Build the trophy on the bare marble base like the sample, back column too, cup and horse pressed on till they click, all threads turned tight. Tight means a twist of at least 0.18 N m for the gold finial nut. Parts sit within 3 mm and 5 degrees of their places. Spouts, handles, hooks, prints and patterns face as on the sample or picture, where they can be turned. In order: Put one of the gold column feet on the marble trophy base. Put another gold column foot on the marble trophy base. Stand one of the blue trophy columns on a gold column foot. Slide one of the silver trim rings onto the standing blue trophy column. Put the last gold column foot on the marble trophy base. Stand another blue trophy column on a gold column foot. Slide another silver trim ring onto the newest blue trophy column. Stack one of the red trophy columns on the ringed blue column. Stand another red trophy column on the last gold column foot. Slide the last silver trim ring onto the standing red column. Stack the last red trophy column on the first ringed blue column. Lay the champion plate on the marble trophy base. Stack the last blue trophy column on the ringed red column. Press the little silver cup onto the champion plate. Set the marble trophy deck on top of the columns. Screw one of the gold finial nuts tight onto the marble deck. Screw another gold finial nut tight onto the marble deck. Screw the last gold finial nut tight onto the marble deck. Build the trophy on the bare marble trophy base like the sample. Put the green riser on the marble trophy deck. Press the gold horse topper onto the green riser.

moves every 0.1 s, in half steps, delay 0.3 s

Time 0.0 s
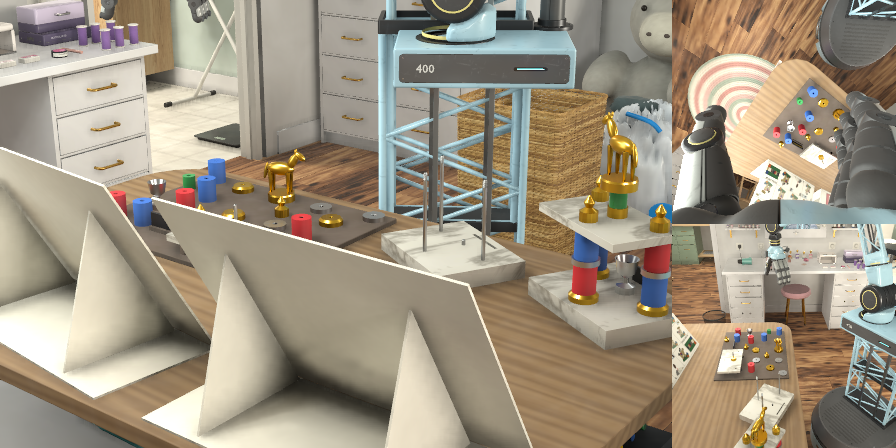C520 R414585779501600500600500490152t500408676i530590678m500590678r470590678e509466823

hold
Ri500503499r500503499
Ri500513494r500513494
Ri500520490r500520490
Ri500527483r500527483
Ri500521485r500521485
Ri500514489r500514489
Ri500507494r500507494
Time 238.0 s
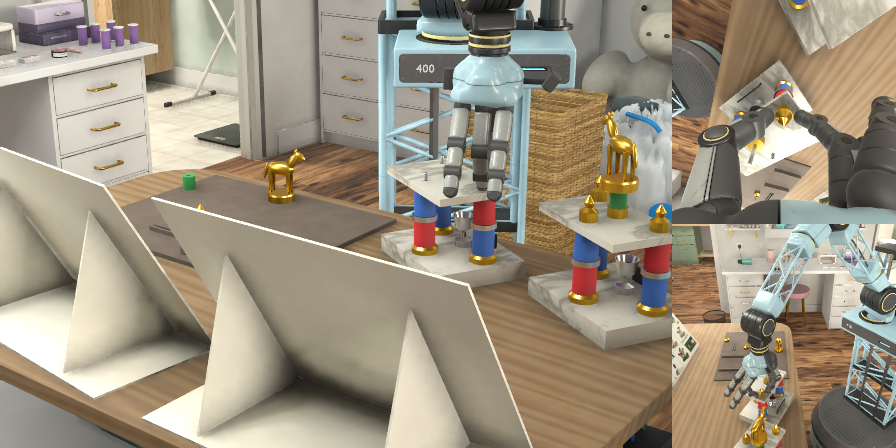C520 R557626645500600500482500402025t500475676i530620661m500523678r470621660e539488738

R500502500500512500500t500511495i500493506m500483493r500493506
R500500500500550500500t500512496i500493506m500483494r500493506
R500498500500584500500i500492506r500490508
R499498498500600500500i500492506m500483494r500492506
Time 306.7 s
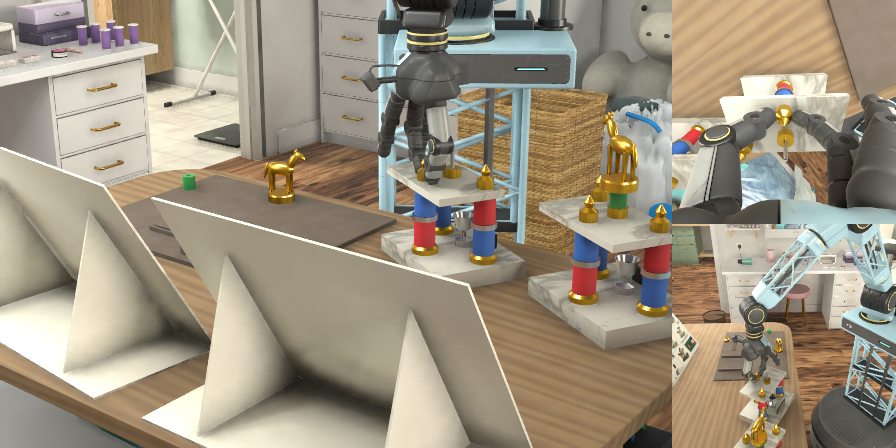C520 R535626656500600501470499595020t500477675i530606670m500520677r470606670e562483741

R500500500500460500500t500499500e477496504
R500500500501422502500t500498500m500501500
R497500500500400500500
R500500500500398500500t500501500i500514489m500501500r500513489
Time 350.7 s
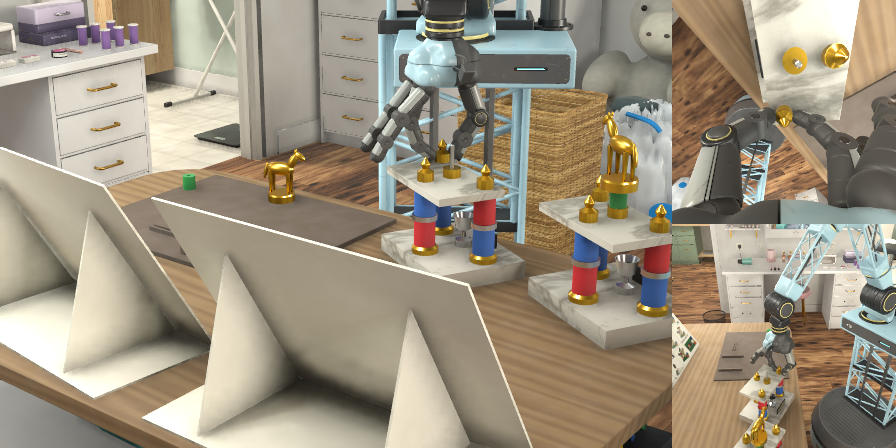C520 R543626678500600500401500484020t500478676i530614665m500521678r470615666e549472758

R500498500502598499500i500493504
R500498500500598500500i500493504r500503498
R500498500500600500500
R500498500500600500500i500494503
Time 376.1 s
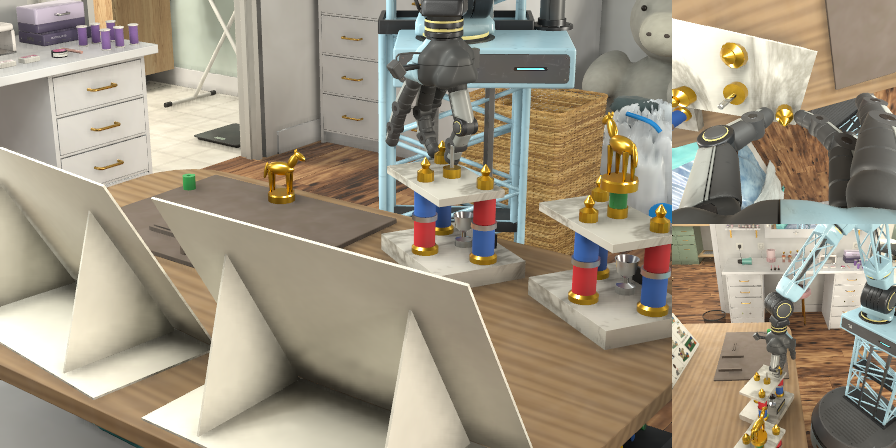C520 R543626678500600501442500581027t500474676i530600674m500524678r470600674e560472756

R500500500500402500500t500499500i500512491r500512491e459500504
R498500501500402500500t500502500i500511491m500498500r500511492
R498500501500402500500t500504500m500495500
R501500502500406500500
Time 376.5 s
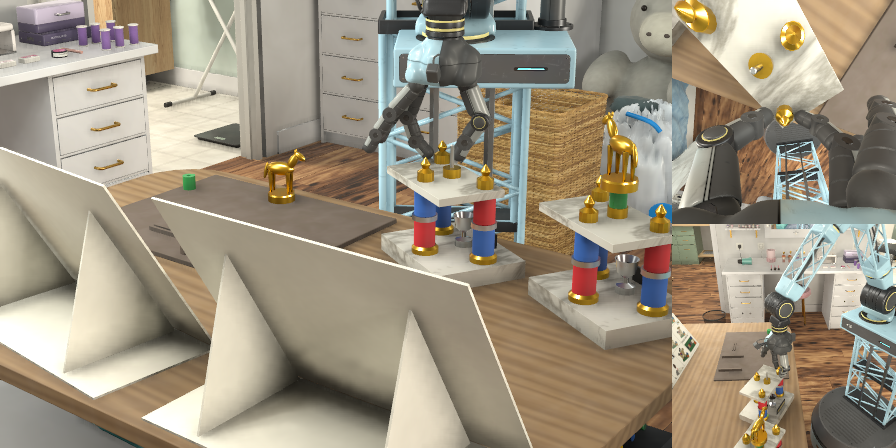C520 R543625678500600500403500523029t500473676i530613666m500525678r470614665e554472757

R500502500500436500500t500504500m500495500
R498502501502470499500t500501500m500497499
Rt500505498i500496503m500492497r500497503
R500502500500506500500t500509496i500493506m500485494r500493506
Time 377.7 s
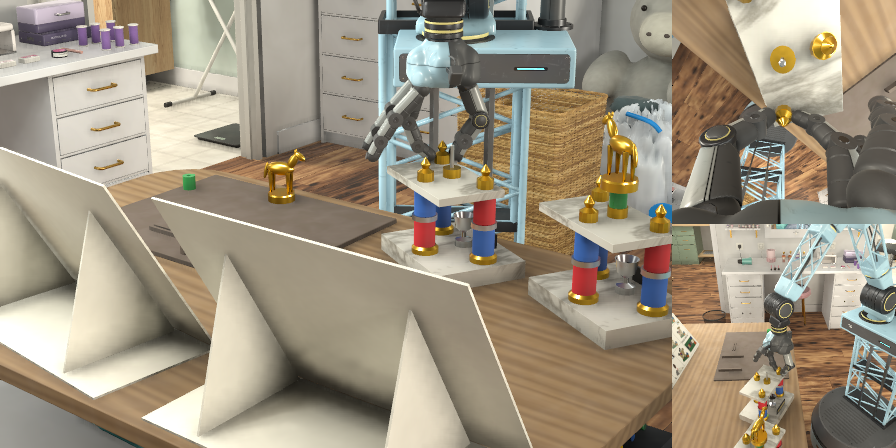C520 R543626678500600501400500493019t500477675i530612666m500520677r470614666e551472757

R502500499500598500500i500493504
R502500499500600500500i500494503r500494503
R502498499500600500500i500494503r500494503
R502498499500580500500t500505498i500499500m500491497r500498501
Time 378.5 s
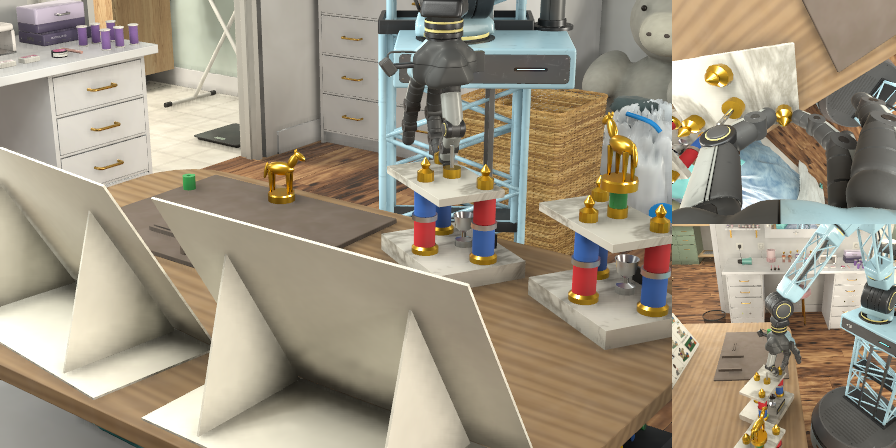C520 R543626678500600500484500599020t500478675i530596676m500520678r470596676e565473756

Rt500498500
Rt500498500m500501500
hold
hold
R500500500500460500500
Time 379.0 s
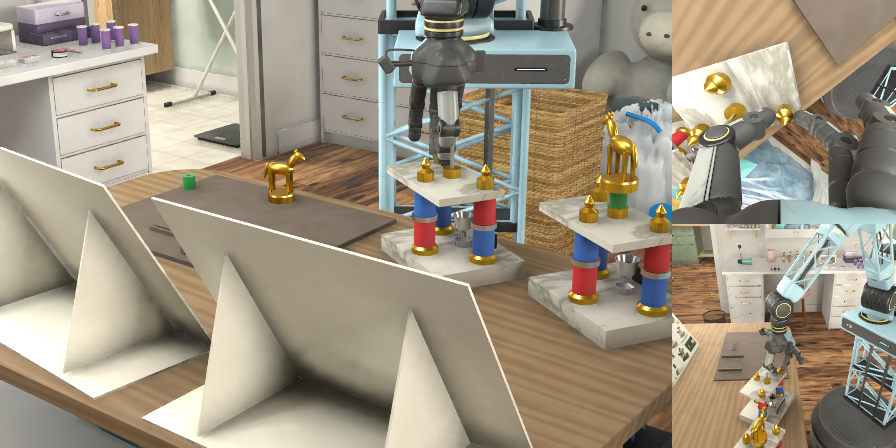C520 R543626678500600500492500600025t500475675i530600673m500523678r470600674e566473756

R500502503500422500500
R498502501500402500500t500499500i500506497m500501500r500506497
R498500501500400500500i500508496r500508495
R500498500500400500500i500510494r500510494e460496506
R500498500500402500500t500499500i500513492m500501500r500513491
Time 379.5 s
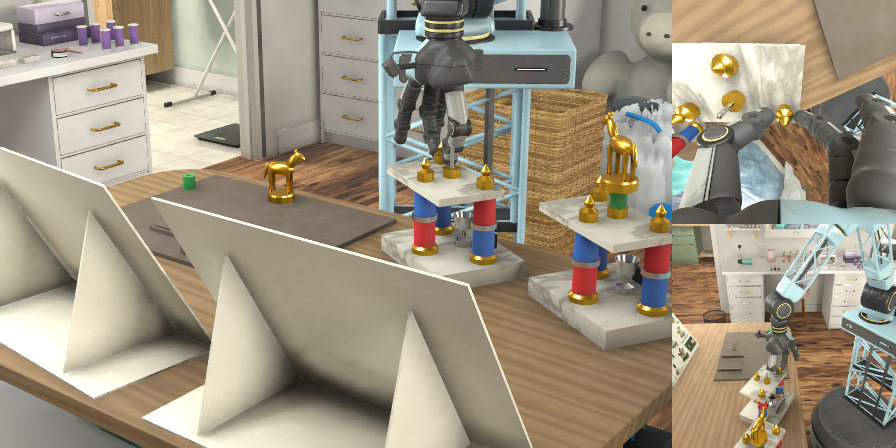C520 R543626678500600501457499590026t500475675i530600673m500524678r470600674e563473756

R498500501500402500500i500513491r500513491
R500500500500402500500i500511491r500511491
R500500500500400500500i500509493r500509493
R500500500500400500500t500503500m500496500
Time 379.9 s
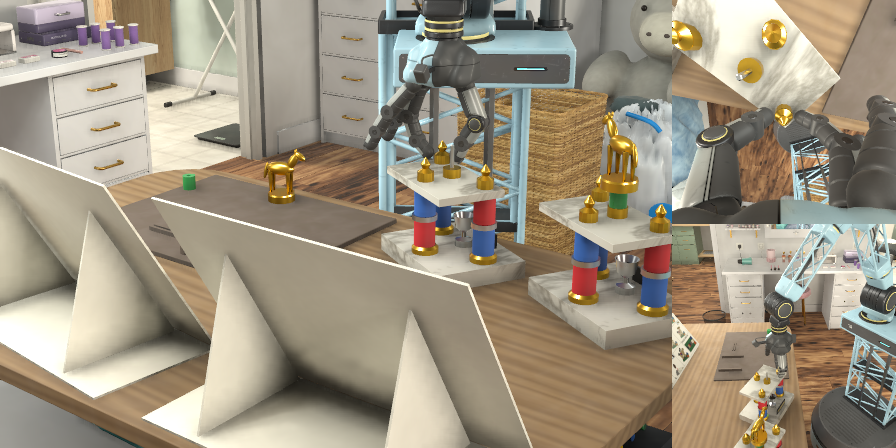C520 R543626678500600501408500540028t500474675i530614665m500525678r470614665e556472757

R500502500500402500500e460502506
R500502500500422500500t500503500m500496500
R498502501499456498500t500503501m500499500
R501502502499482498500t500499501m500499500
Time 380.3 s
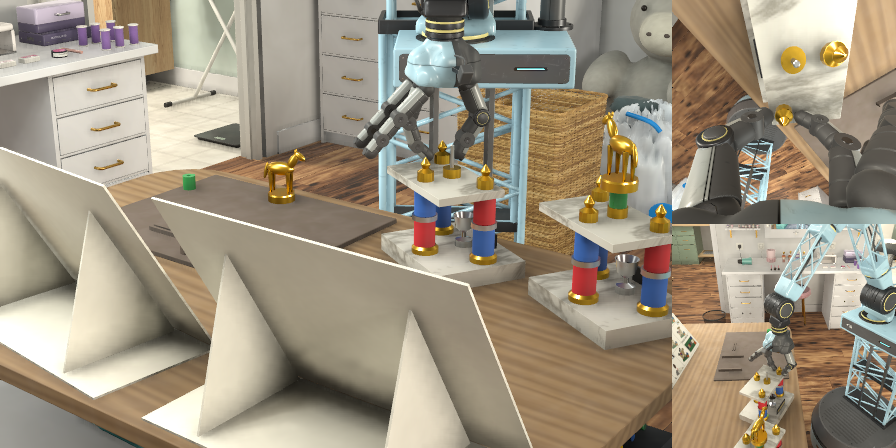C520 R543626678500600501405500469026t500474675i530625657m500524678r470625657e550472758

Rt500503499i500497502m500493498r500499501
R498500501500522500500t500508497i500493506m500486495r500495504
R500500500502562499500t500510496i500493506m500482493r500491508
R500500500500590500500i500492506m500484494
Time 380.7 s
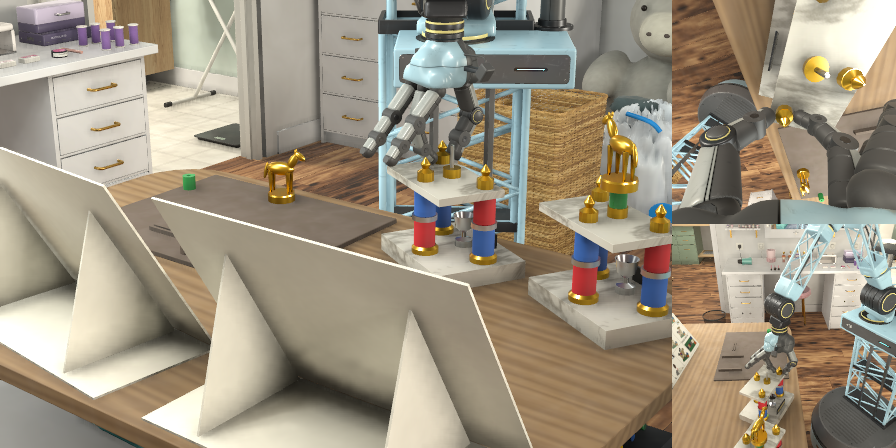C520 R543626678500600500418500442024t500476676i530625657m500522678r470624657e545472758

R500498500500598500500t500510496i500492506m500483494r500492506
R500498500500600500500i500492506r500492506
R500498500500600500500i500492505r500492505
R502498499500598500500i500492505r500493504
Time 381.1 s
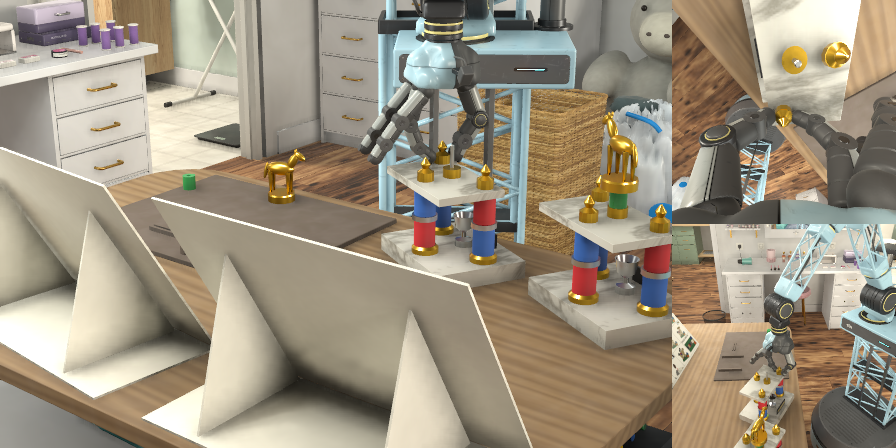C520 R543626678500600500401500485020t500477675i530616664m500520677r470616664e548472758

R502498499500598500500t500510497i500492505
R502498499500598500500i500492505m500484494r500494503
R500498500500600500500i500493504r500493504e530502495
R500498500500600500500t500510497i500496502r500493504
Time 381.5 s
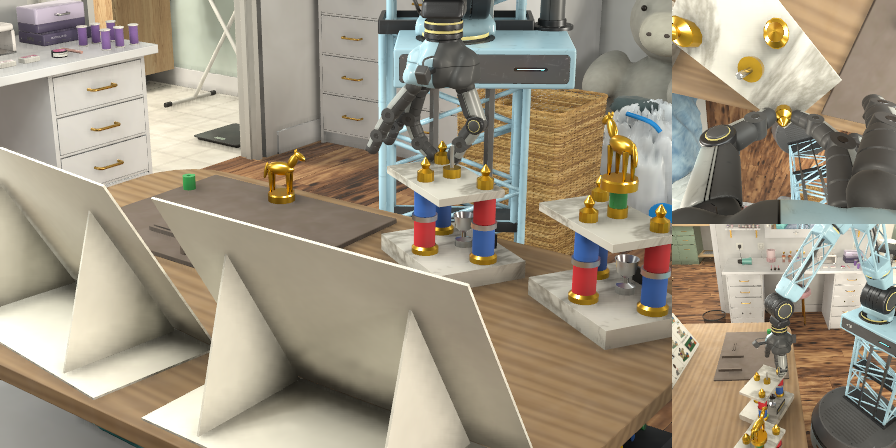C520 R543626678500600501411500545017t500478675i530607670m500518677r470607670e556472757

R499500498500594500500t500508497i500499500m500487495r500496502
R500498500500562500500t500503499i500502499m500496499r500502499
R499496498500528500500t500500499m500501500r500504497
R499496498500508500500t500499500
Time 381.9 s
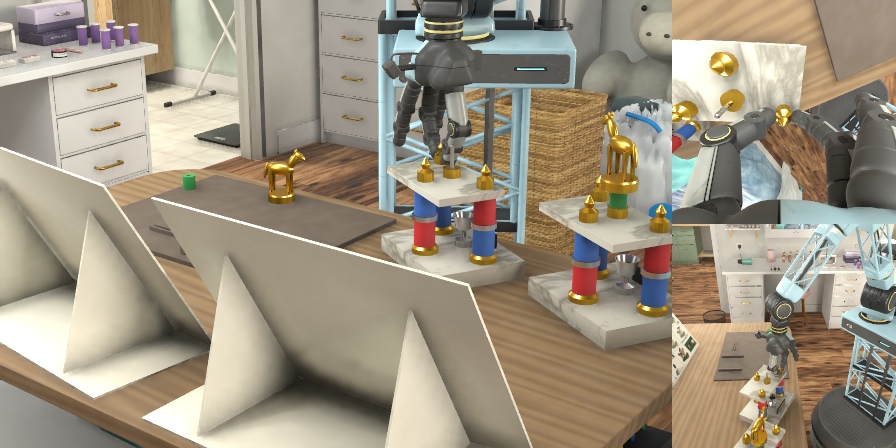C520 R543626678500600501471500596019t500477675i530599675m500519678r470599675e563473756

R500498500500496500500
R501500502500460500500t500499500m500500499
R500502500501422502500t500497500m500502499r500501500
R498500501501404502500t500496500
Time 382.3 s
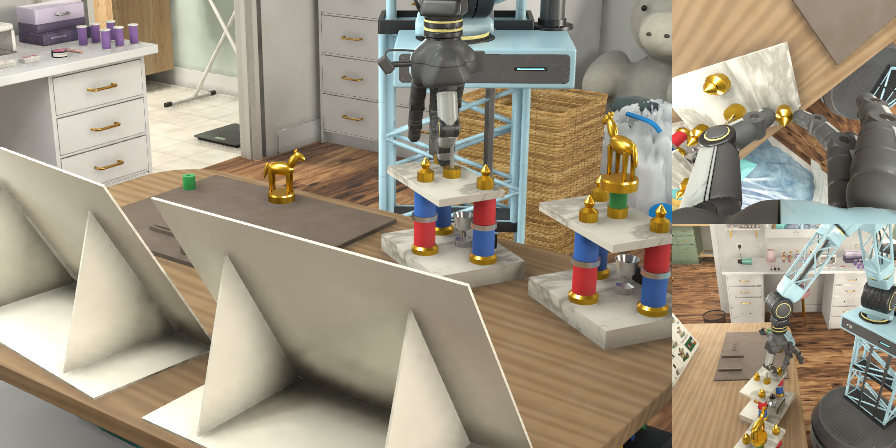C520 R543626678500600500492500600023t500476675i530601674m500522678r470602673e566473756

R500500500500400500500
R500500500499400498500t500499500i500507496m500502500r500506497e458496507
R500500500500402500500i500515491r500513491
R498500501500402500500i500515490r500516489
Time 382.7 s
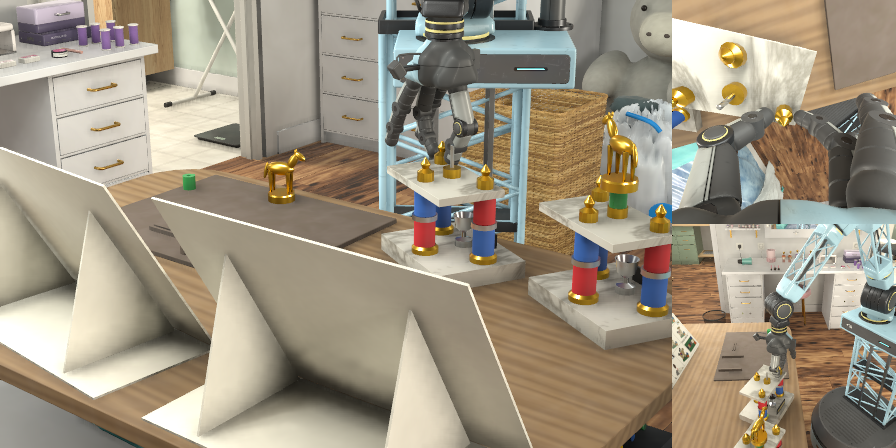C520 R543626678500600501442499581027t500473675i530601674m500524677r470603672e562473756

R501498502500400500500i500512491r500513490
R498500501500400500500i500511491r500510492
R500500500500402500500t500503500i500508493m500497500
R500500500500402500500t500504500m500496500e459502504
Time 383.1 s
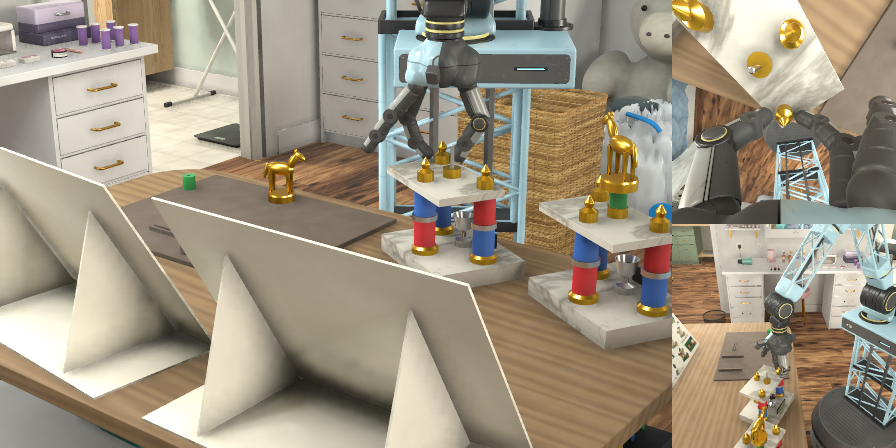C520 R543626678500600501405499532030t500473675i530613666m500525678r470615665e555472757

R500500500500420500500
R498502501500456500500t500504500m500496500
R500504500500484500500t500499500m500496500
Rt500500501m500499500
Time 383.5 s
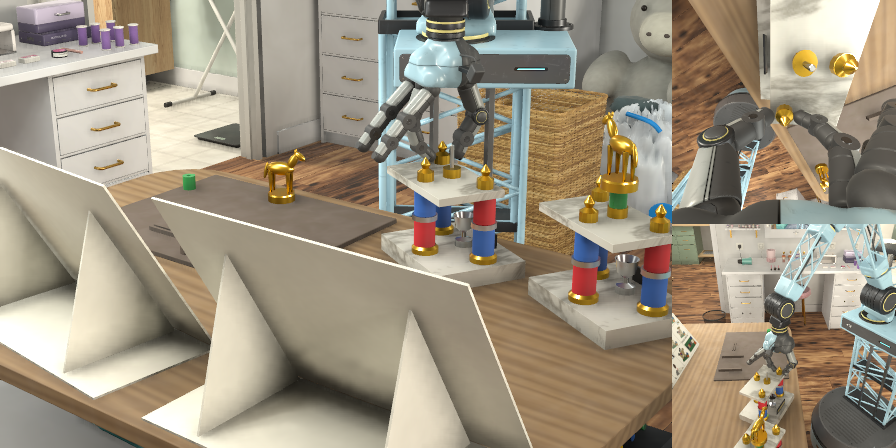C520 R543626678499600501411500454025t500475675i530624658m500523678r470624657e548472758

R500502500500522497500t500504499i500498502m500493498r500498502
R500500500500560497500t500509497i500493506m500487495r500493506
R500500500500588500500t500513496i500493506m500482494
R500498500500598500500t500511496i500492506m500484494r500492506
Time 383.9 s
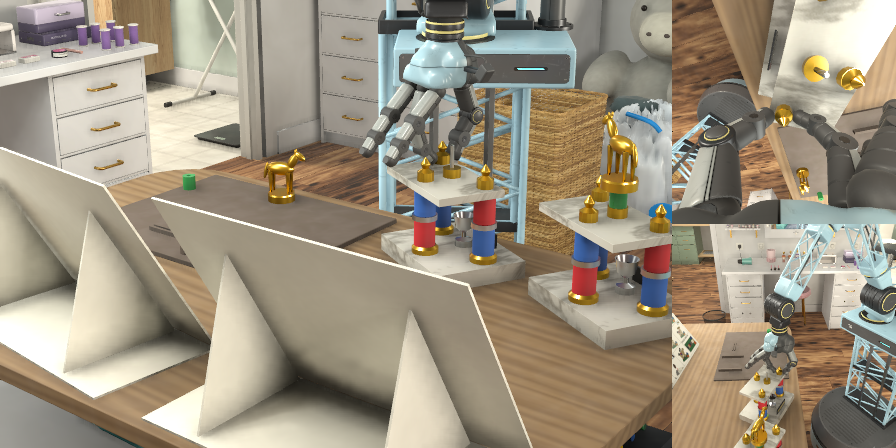C520 R543626678499600501417500444023t500475676i530624657m500522678r470624657e545472758

R500498500500600500500i500492506m500484494r500492506
R500498500500600500500i500492506r500492506
R502498499500600500500i500492505m500485494r500492505
R502500499500600500500t500510497i500492505m500484494r500492505
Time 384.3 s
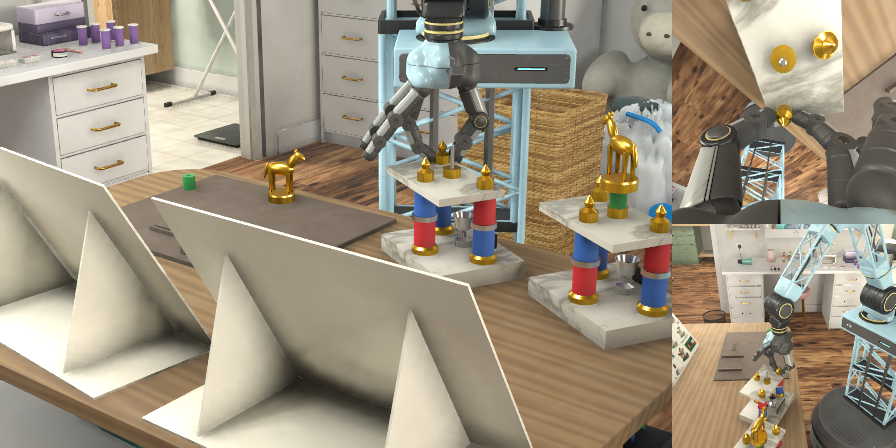C520 R543626678501600501400500502016t500479675i530616664m500518677r470616664e550472757

R500500500500598500500i500492505r500492505
R500500500501598502500i500492505r500492505e531502496
R500500500501598502500
R499500498500594500500t500509497i500497501m500487495r500498501
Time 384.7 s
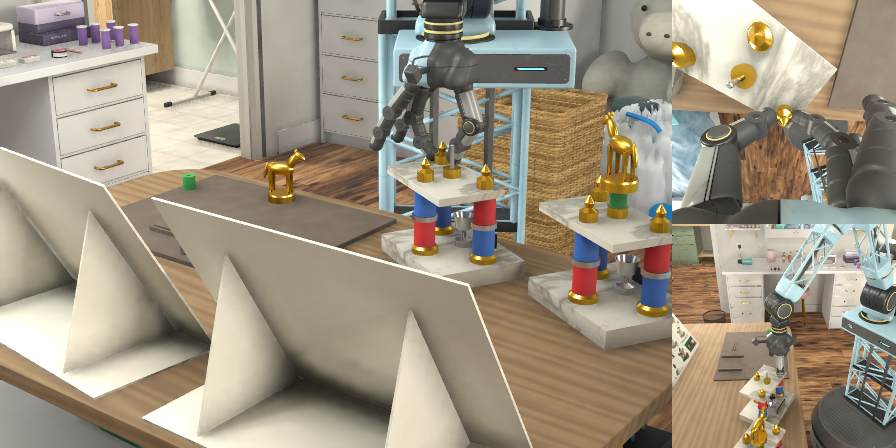C520 R543626678501600501426500568018t500478675i530606671m500520677r470606671e558472756

R500498500500564500500t500503499i500502499m500495499r500502499
R500496500500530500500t500499500i500504498m500499500r500504498
Rm500500499
R500498500500494500500t500499500m500500499
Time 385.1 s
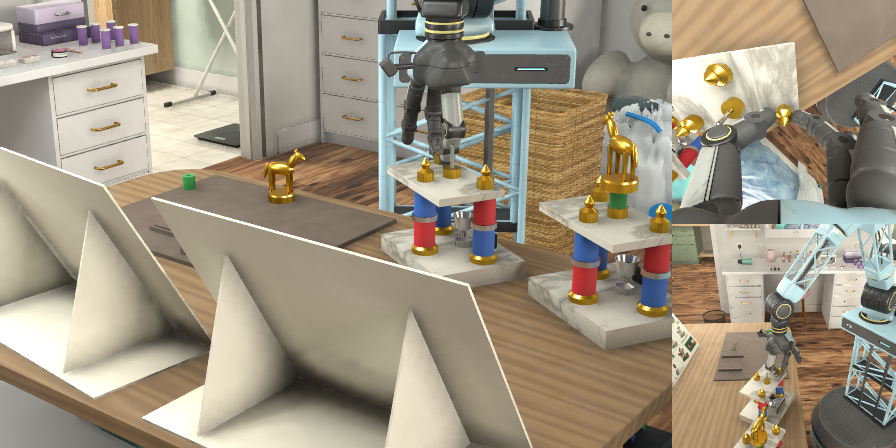C520 R543626678500600500485500599020t500477676i530599674m500520678r470600674e564473756

R500500500500460500500t500499500m500500499
R500500500500424500500t500497500m500502500
R498500501500404500500t500497500m500503500
R498500501500400500500t500497500
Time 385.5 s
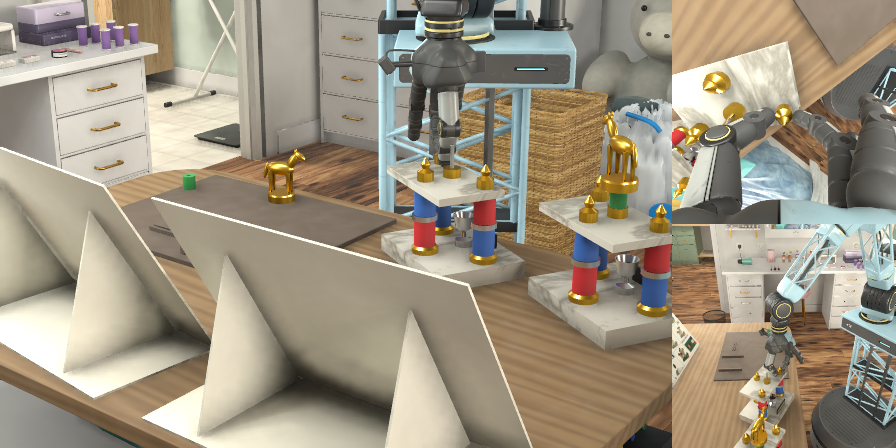C520 R543626678500600501488500599023t500476676i530603673m500522678r470604673e566473756

R500500500500400500500t500499500i500506496r500506496
R500500500500400500500i500513491r500511493
R500500500500400500500i500514490r500512492e460498506
R500500500500402500500i500514490r500510492
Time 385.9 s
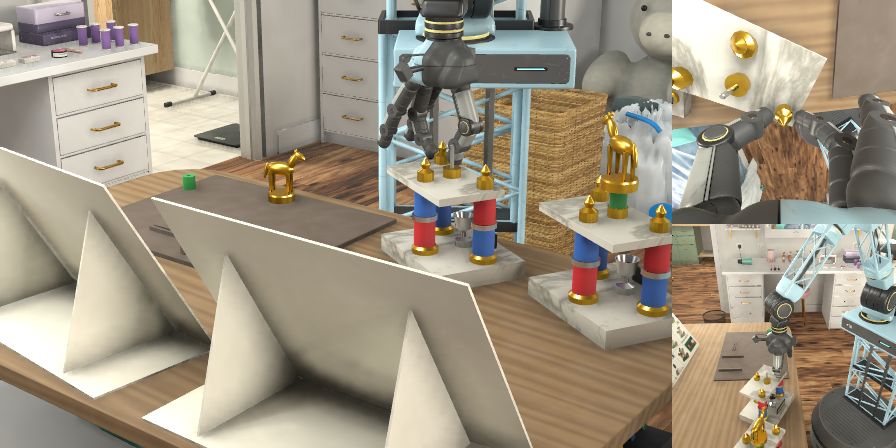C520 R543626678500600501428499570029t500473676i530604672m500525678r470604672e560472756

R497498500500402500500t500501500i500511491r500511491
R500500500500402500500t500505500m500496500
R500500500499402498500i500503497
R498502501499420498500t500505500m500496500
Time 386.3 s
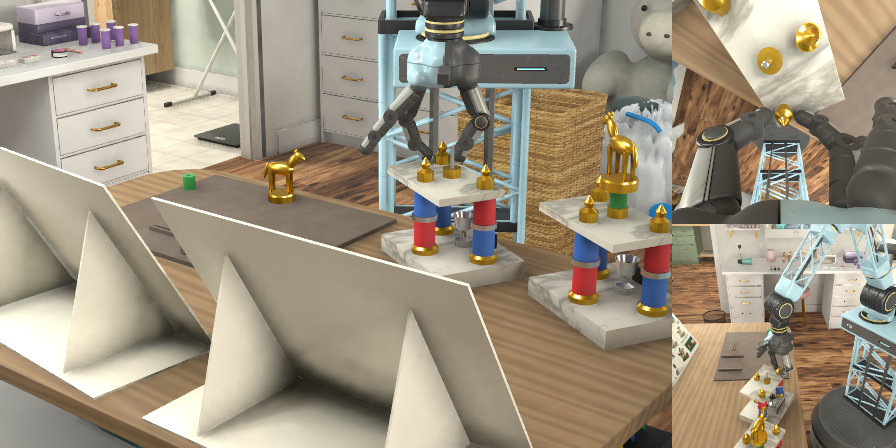C520 R543626678500600501400500505029t500473676i530620661m500525678r470616664e553472757

R498502501500454500500t500505500m500495500
R501502502500484500500t500501499m500499500
R500502500500496500500t500505498i500499502m500494498r500500499
Rt500509497i500494505m500487495r500496503
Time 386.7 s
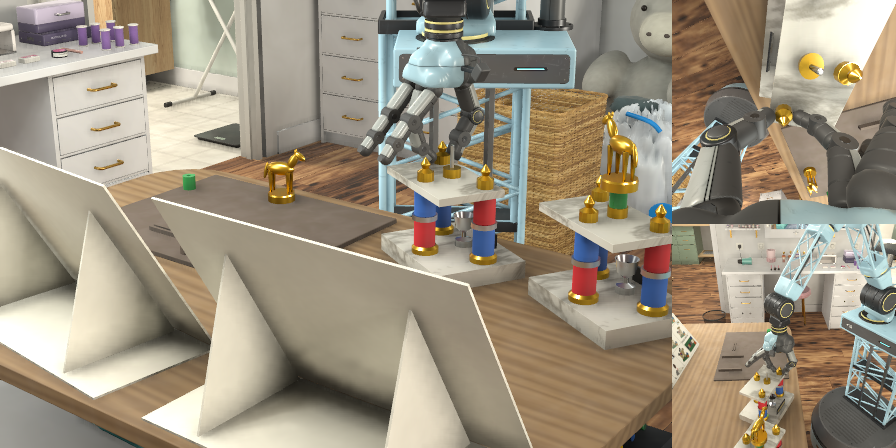C520 R543626678500600500416500446023t500476676i530624657m500522678r470624658e546472758

Rt500512496i500493506m500482493r500493506
Ri500489509r500493506
Rt500512496i500493505r500494504
Ri500495503r500495504
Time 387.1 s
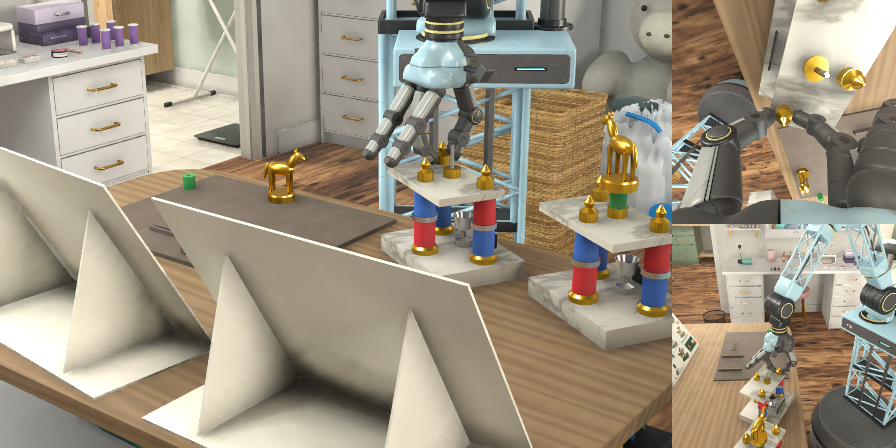C520 R543626678500600500418500442021t500477676i530623658m500521678r470620661e546472758

Rr500495503
Ri500501499r500494504
R500500500500522500500t500514495m500480492
R500500500500560500500m500479492r500495503
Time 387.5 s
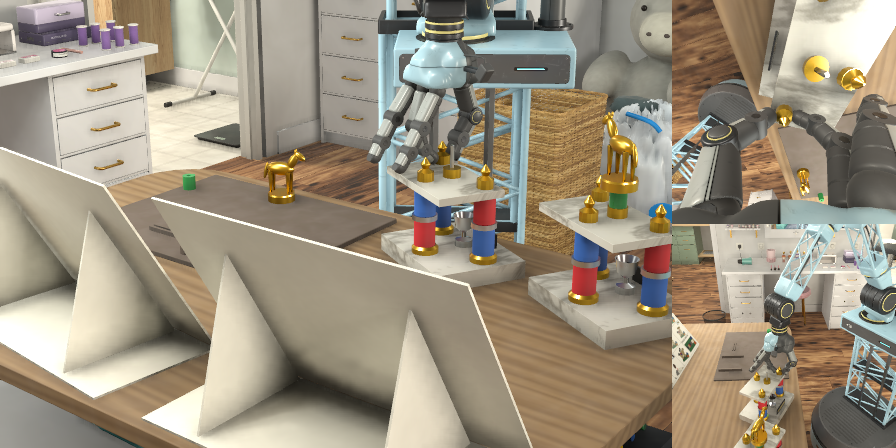C520 R543626678500600500418500443020t500478676i530606672m500521678r470611668e546472758

R502500499500588500500r500497501
R500498500500598500500i500505497r500498501e527500497
R499498498500600500500r500497501
R499500498499600498500i500504497r500496502
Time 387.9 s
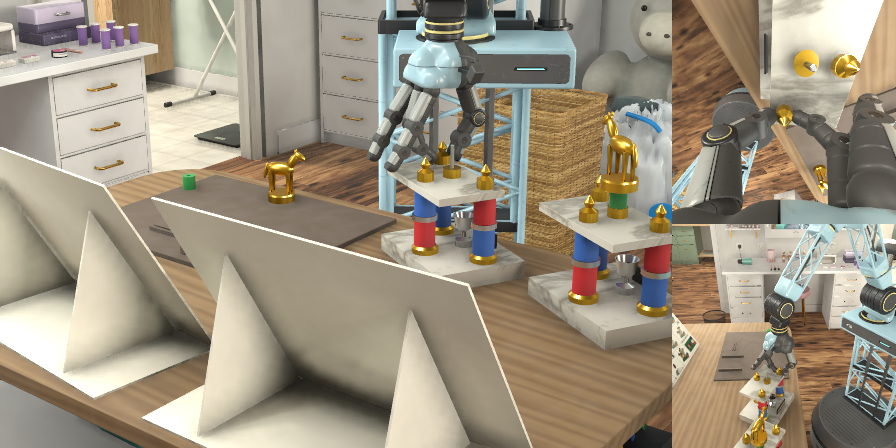C520 R543626678500600501406500467019t500478676i530603673m500520678r470604672e548472758

R502500499500600500500t500514495m500480492
R500500500500598500500r500496502
R500500500500598500500i500497502
R500500500500600500500i500495503r500497501
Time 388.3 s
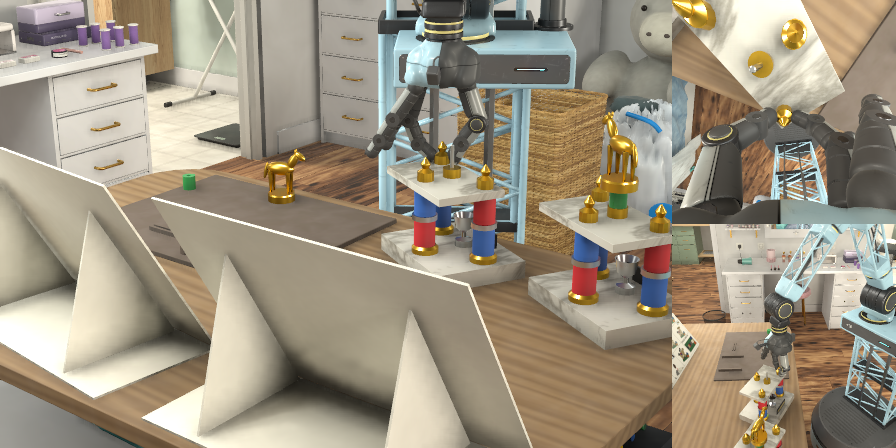C520 R543626678500600500404500529017t500479676i530607671m500519677r470601674e554472757

R500500500500600500500
R500500500500592500500t500511496i500499501m500483494
R500498500500562500500t500504499i500502499m500494498r500501500
R500498500502530499500t500499500m500499500
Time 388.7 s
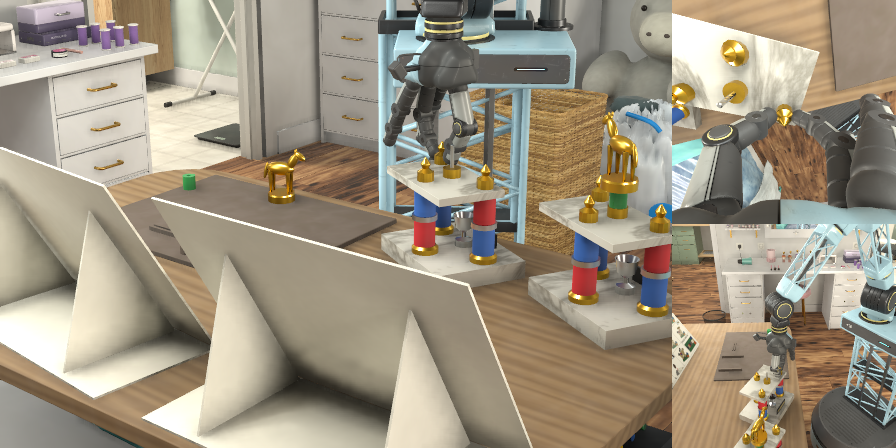C520 R543626678500600500455500589019t500479676i530604673m500520678r470596676e561473756

R500498500i500502499m500500499
R500498500500496500500t500499500i500505496m500500499
R500500500498460501500i500505496m500500499
R500500500498424501500t500497500i500505497m500502500e467496505
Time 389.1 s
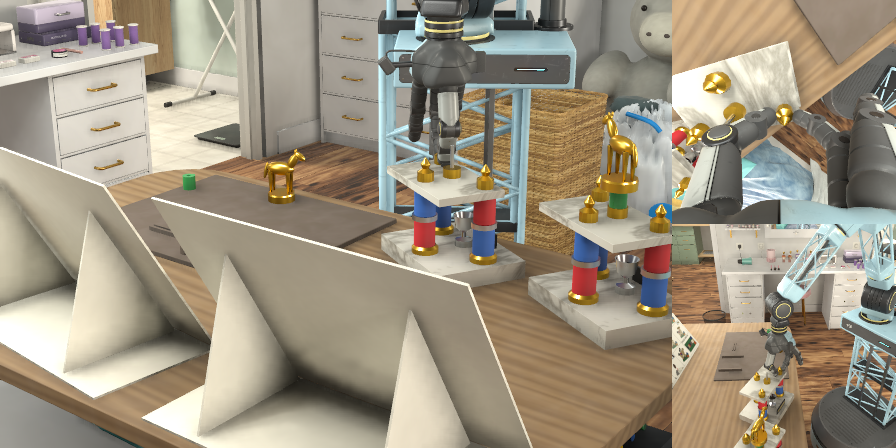C520 R543626678501600500492500600022t500477676i530602674m500522679r470597676e566473756

R498500501500406500500t500495499m500504500
R497498500500402500500
R500500500500402500500i500505496m500502500r500508496
R500500500498404501500t500499500i500509493m500499500r500516491
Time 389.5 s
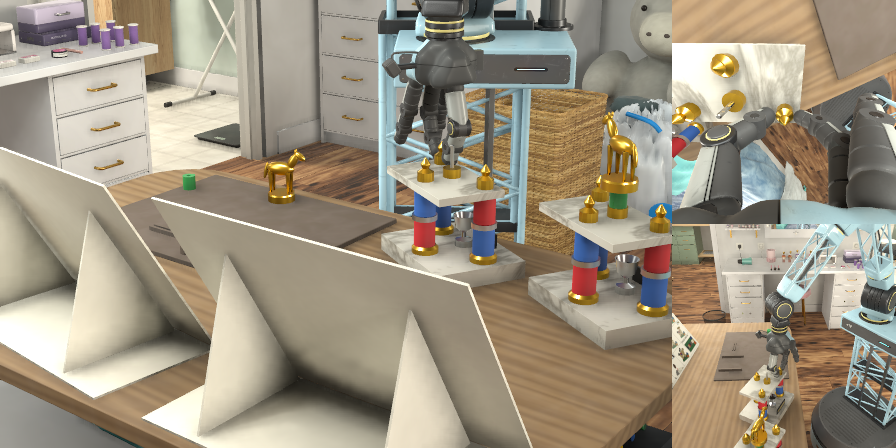C520 R543626678500600500458500591026t500475676i530604673m500524678r470597676e564473756

R500500500498404501500i500509493m500499500r500516490
R500498500500402500500t500501500i500517486m500499500r500520485
R500500500500402500500t500504500i500515488m500496500
R498502501500410500500m500495500e463500503
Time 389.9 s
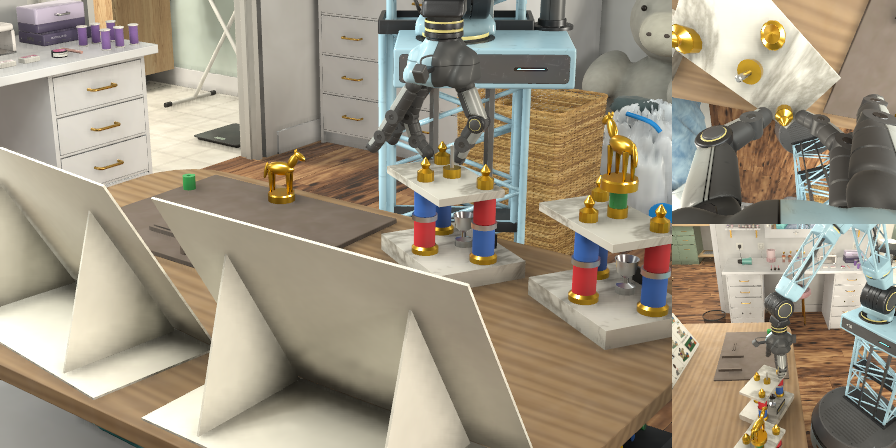C520 R543626678500600500409500542031t500472676i530609670m500526678r470608670e556472757

R500502503500440500500t500504500m500495500
R500502500500472500500t500504500m500495500
R502502499500492500500t500500501m500499500
R500502500500504500500t500504499i500499501m500491497r500499501
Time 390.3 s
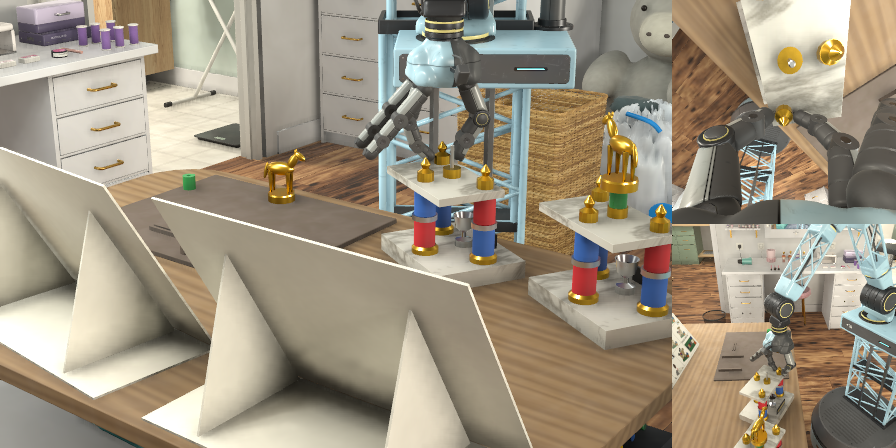C520 R543626678500600500403500477024t500475676i530623659m500522678r470624658e550472758

R500500500500536500500t500510496i500495504m500483493r500495504
R501500502502568499500t500514495i500491507m500478491r500491508
R503500500502586499500i500492506m500480492
R500498500500590500500t500514495i500492506m500478491r500492506
